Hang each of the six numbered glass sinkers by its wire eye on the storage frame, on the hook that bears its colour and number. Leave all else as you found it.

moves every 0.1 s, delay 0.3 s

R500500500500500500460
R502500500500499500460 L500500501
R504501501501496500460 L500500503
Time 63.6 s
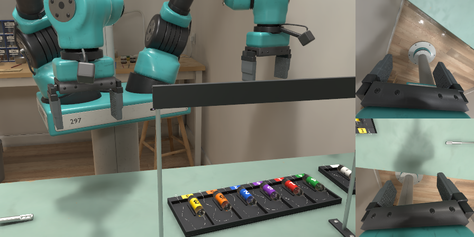C518 R458547392500600499411500453094 L554541452501600501411501454094

R509503502501492500460 L501500506
R515504502500488500460 L501500509
R522506503500482500460 L501500512
R527508504500476500460 L502500514
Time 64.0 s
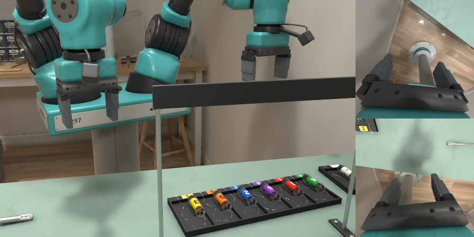C518 R460548393500600500415500448062 L555541453501600501411501454094

R533509505500472499500 L502500515
R536509505500470499500 L502500515
R537511505500469500500 L502500515
R537511505500468500500 L502500515
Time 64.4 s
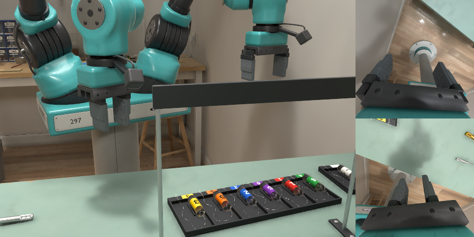C518 R470550394500600500433500426030 L555541458501600501411501454094

R537510505500468499500 L501500515
R538510505500468499500 L501500515
R538511505500468500500 L502500515
R538511505499468500500 L502500515
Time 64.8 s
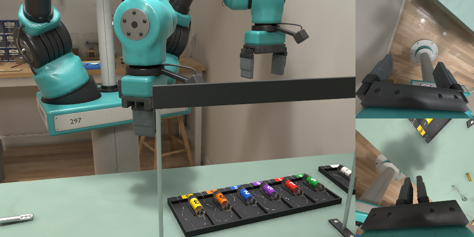C518 R486555396500600500475500403013 L556541465501600501411501454094

R537510505500469499500 L502500515
R537510505500469499500 L502500515
R537511505500468499500 L501500513
R538510506500468500500 L501500512
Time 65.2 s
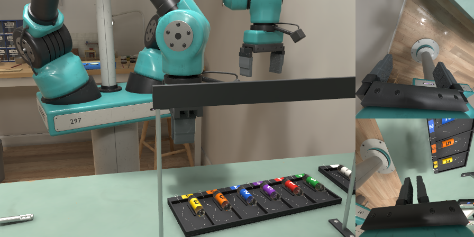C518 R505560399500600500530500405013 L557541472501600501411501454094

R538510506500468500500 L501500509
R537511505500468499500 L501500506
R535511504500468499500 L500500504
R534510505499468499500
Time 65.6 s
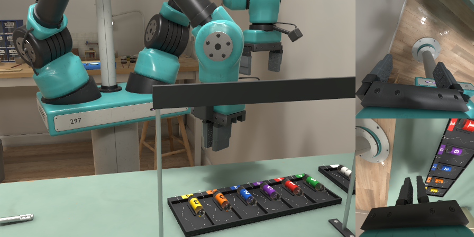C518 R522565401499600500572501430013 L557541478501600501411501454094

R529511504500468500500
R523511503500468500500
R515510502500469499500
R510508502500472499500
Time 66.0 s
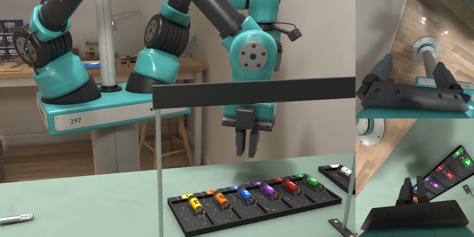C518 R535569403500600500594500467013 L557541479501600501411501454094

R506508501500476499500
R502506500500481500500
R499505499500487500500
R500503500500492500500
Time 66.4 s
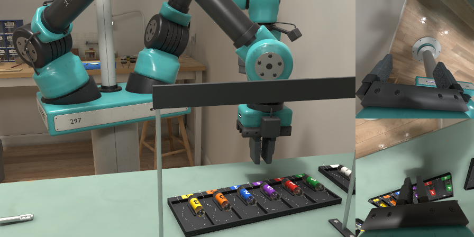C518 R542573404500600500599500511013 L557541479501600501411501454094

R500501500500496500500
hold
R500500500500499500500
hold
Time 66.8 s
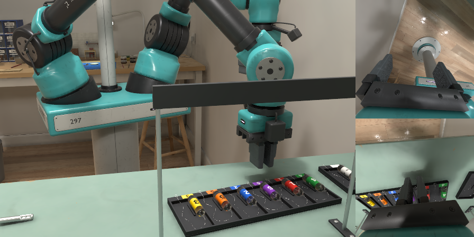C518 R542575404500600500596500529013 L557541479501600501411501454094

hold
R499505498499500500500
R499509497
R499510496
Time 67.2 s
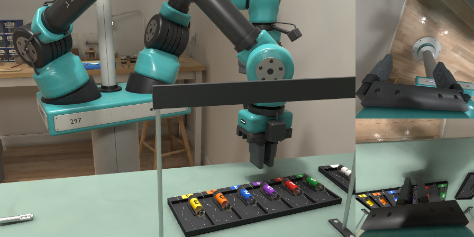C518 R542575404500600500595500530013 L557541478501600501411501454094

R499509496499500499500
R500508495
R501506495
R501504495
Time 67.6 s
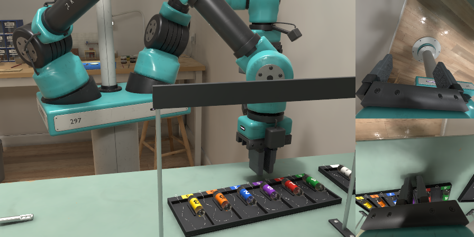C518 R542579402500600499595500530013 L557541478501600501411501454094

R501501497
R501500499
hold
R500500500500499500494
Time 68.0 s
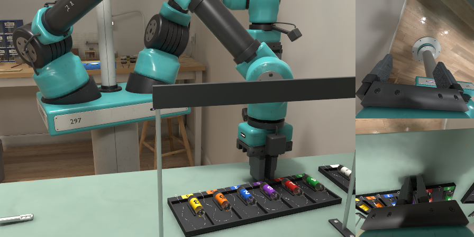C518 R542581400500600499595500530013 L557541479501600501411501454094

hold
hold
hold
hold
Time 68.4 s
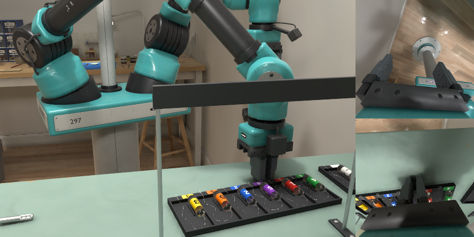C518 R542581400500600499595500531007 L557541478501600501411501454094

hold
R500495500501500500500
R501490500501501501500
R502483499501503501500
R502477499501505500500
R503470499500509500500
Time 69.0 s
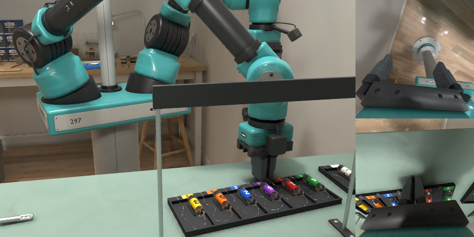C518 R542579400500600500595500531006 L557541478501600501411501454094

R505466499500514500500
R509465498499520500500
R511467497498525499500
R514470498495529498500
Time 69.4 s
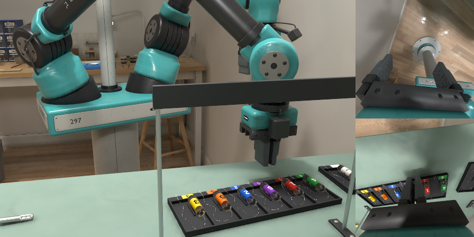C518 R543568400500600500598500520006 L557541479501600501411501454094

R516472497493531497500
R518475498491532495500
R518478498489532492500
R516481497488531490500
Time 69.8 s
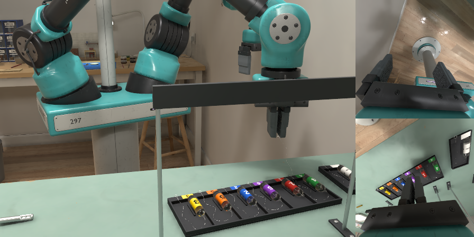C518 R549554399501600494598497480006 L557541479501600501411501454094

R513483496488531489500
R511485495488531488500
R508486495488529487500
R506487494488528485500
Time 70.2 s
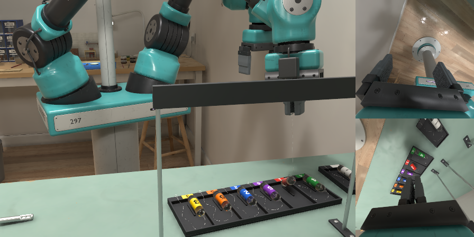C518 R555545398506597479580482443006 L557541479501600501411501454094

R504487493489527483500
R502486492490527482500
R501484491490526481500
R501484490490525480500
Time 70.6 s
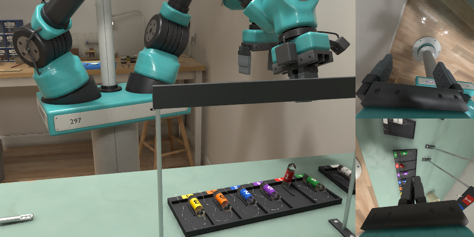C518 R559538395512588455537454419006 L557541478501600501411501454094

R500484487489525478500
R499485484489525476500
R498488481489524473500
R497491479489522472500
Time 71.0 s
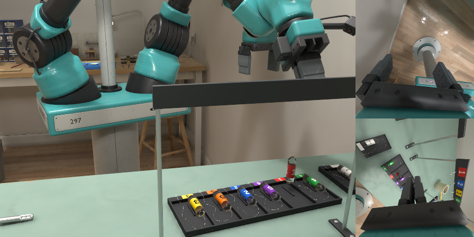C518 R560531391515576436489437423006 L557541479501600501411501454094

R496493477490521471500
R496493475490519471500
R495494475489517470500
R495495478489515470500
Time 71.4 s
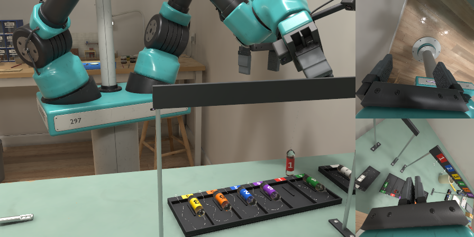C518 R559526382516557419439441446006 L557541479501600501411501454094

R494497481490513471500
R494498485491510474500
R496499488493507479500
R497499492495505484500
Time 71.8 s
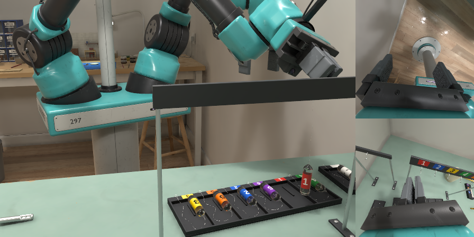C518 R557523373516538409411466470006 L557541478501600501411501454094

R497499494496503489500
R499499497498501494500
R500500499499501498500
hold
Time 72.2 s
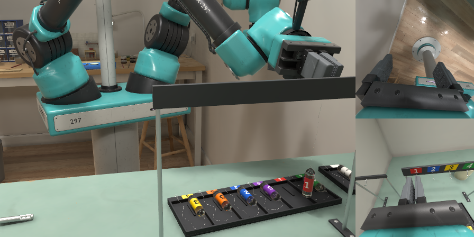C518 R555522368515521403401497484006 L557541479501600501411501454094

hold
hold
hold
hold
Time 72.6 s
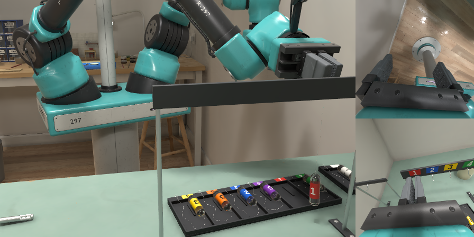C518 R554522367515519403401500485006 L557541479501600501411501454094

hold
hold
hold
R500501496500499499500
